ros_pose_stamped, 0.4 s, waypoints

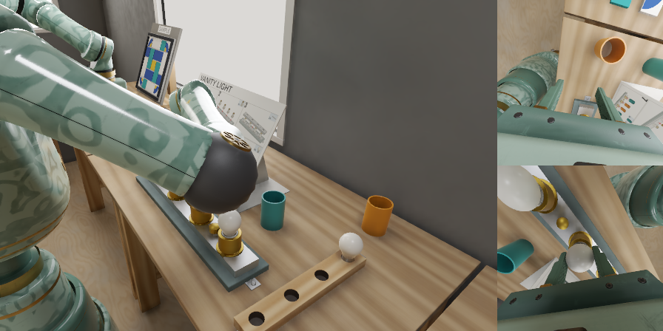R 383 -141 901, 1 -1 -100, -91 42 -1, 45. L 327 294 950, 1 0 -100, 100 -1 1, 61. Base. Camera 105 -676 1298, 54 70 -48, 80 -60 2
right_pose: {position: {x: 0.3827, y: -0.1411, z: 0.9012}, orientation: {x: -0.538, y: 0.843, z: -0.006, w: 0.001}}
right_gripper: {position: 0.0452}
left_pose: {position: {x: 0.3272, y: 0.2945, z: 0.9501}, orientation: {x: 0.711, y: 0.703, z: 0.003, w: 0.004}}
left_gripper: {position: 0.0606}
base: {forward: 0.0000, left: 0.0000, turn_left: 0.000}

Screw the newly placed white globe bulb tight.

right_pose: {position: {x: 0.3830, y: -0.1413, z: 0.9008}, orientation: {x: -0.519, y: 0.855, z: -0.006, w: 0.000}}
right_gripper: {position: 0.0561}
left_pose: {position: {x: 0.3275, y: 0.2945, z: 0.9500}, orientation: {x: 0.711, y: 0.703, z: 0.002, w: 0.003}}
base: {forward: 0.0000, left: -0.0001, turn_left: 0.001}
